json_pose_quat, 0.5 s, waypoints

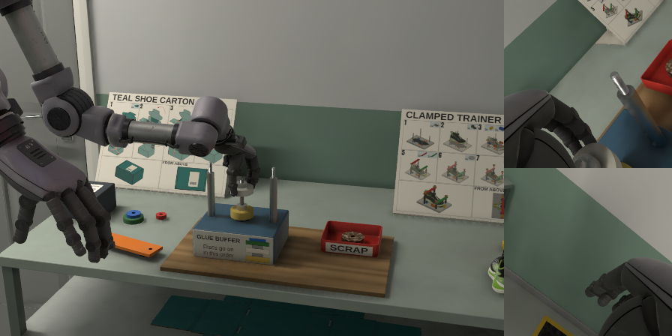R 487 -386 390, 0 0 -100, 100 0 0, 96, tips 15 -12 123, 26 105 124, 5 106 125, -16 106 122, -40 102 103. L 509 408 170, 0 0 -100, -35 -94 0, 47, tips 15 -15 124, 23 -76 125, 5 -77 125, -12 -43 56, -28 -40 51. Base. Camera 918 -1102 763, -23 91 -33, 97 25 0
{"right": {"position": [0.487, -0.386, 0.390], "rotation": [0.000, 0.707, 0.707, 0.000], "gripper": 0.096, "thumb": [0.015, -0.012, 0.123], "index": [0.026, 0.105, 0.124], "middle": [0.005, 0.106, 0.125], "ring": [-0.016, 0.106, 0.122], "little": [-0.040, 0.102, 0.103]}, "left": {"position": [0.509, 0.408, 0.170], "rotation": [0.001, 0.984, -0.177, -0.001], "gripper": 0.047, "thumb": [0.015, -0.015, 0.124], "index": [0.023, -0.076, 0.125], "middle": [0.005, -0.077, 0.125], "ring": [-0.012, -0.043, 0.056], "little": [-0.028, -0.040, 0.051]}, "base": [0.000, 0.000, 0.000]}

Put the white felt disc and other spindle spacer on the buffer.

{"left": {"position": [0.509, 0.408, 0.139], "rotation": [0.001, 0.984, -0.177, 0.000], "gripper": 0.032, "thumb": [0.016, -0.029, 0.122], "index": [0.022, -0.069, 0.124], "middle": [0.005, -0.068, 0.123], "little": [-0.027, -0.040, 0.051]}}
